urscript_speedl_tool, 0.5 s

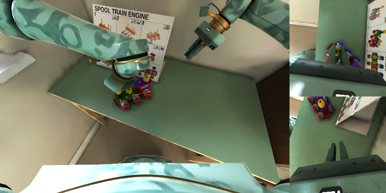R 203 287 391, -50 86 -10, -19 0 98, 13. L -120 319 240, -44 86 25, 48 -1 88, 13. Base. Camera 446, 0 86 51, 100 0 0

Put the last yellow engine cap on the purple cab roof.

speedl(in_tool([0.000, 0.000, 0.000, 0.00, 0.00, 0.00]), a=5) # right
rq_move(225) # right
speedl(in_tool([0.155, 0.065, 0.086, -0.37, 0.00, 0.64]), a=5) # left
rq_move(201) # left
set_base([0.000, 0.000, 0.000])
